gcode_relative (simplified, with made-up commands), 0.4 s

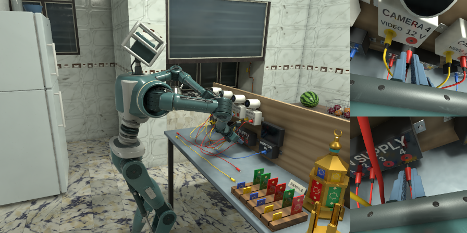R 616 -175 78, 81 6 -59, -5 -98 -18, 11. L 621 -57 222, 79 -14 -60, -5 -99 16, 11. Base. Camera -339 -1305 663, 39 87 -29, 91 -41 0

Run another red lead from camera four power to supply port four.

T1 G91 G1 X1.8 Y0.0 Z-0.3 A0.0 B0.0 C0.0 S0.0
T2 G91 G1 X2.6 Y-0.1 Z0.4 A-0.2 B0.0 C-0.1 S0.0
